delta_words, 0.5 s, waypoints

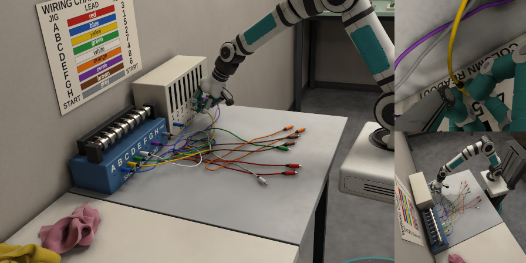R -37 615 1458, -49 85 17, -81 -52 28, 19, tips 0 28 100, 26 -8 108, 11 6 141, -11 5 141, -26 -9 108. Camera 666, -3 43 90, 100 8 0

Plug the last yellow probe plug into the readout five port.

R left 14 up 1 away 7 tipnear 6 cw 2 tipleft 9 close 16t500500500i500500500m483497491r518497491l500500501
